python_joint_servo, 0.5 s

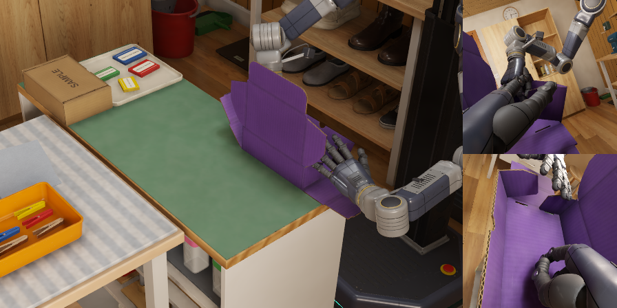R joints 25 51 -56 94 58 -89 -17, 471 -34 868, -5 -10 -99, 41 91 -11, 0, tips 33 78 94, 26 93 125, 6 40 64, -10 37 58, -22 37 55. L joints 47 49 -53 53 113 -109 -79, 445 196 850, -33 -60 -73, -7 79 -61, 48, tips 69 -88 86, 35 -146 93, 5 -157 97, -23 -148 93, -48 -124 82. Torso joints 508. Base. Camera 1479 1179 1954, -47 -65 -59, -82 57 1
right.servo_j([0.430, 0.894, -0.984, 1.643, 1.007, -1.556, -0.294])
right.gripper.move(0.000)
right.move_thumb(0.033, 0.078, 0.094)
right.move_index(0.026, 0.093, 0.125)
right.move_middle(0.006, 0.040, 0.064)
right.move_ring(-0.010, 0.037, 0.058)
right.move_little(-0.022, 0.037, 0.055)
left.servo_j([0.817, 0.856, -0.926, 0.924, 1.976, -1.911, -1.375])
left.gripper.move(0.048)
left.move_thumb(0.069, -0.088, 0.086)
left.move_index(0.035, -0.146, 0.093)
left.move_middle(0.005, -0.157, 0.097)
left.move_ring(-0.023, -0.148, 0.093)
left.move_little(-0.048, -0.124, 0.082)
torso.move(0.508)
base.move(0.000, 0.000, 0.000)

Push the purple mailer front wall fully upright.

right.servo_j([0.368, 0.923, -0.910, 1.850, 1.102, -1.618, -0.186])
right.move_index(0.029, 0.108, 0.122)
right.move_middle(0.005, 0.040, 0.064)
right.move_ring(-0.010, 0.038, 0.058)
right.move_little(-0.021, 0.038, 0.055)
left.servo_j([0.816, 0.857, -0.928, 0.923, 1.974, -1.911, -1.366])
left.move_middle(0.005, -0.157, 0.098)
left.move_ring(-0.023, -0.147, 0.094)
left.move_little(-0.051, -0.121, 0.085)
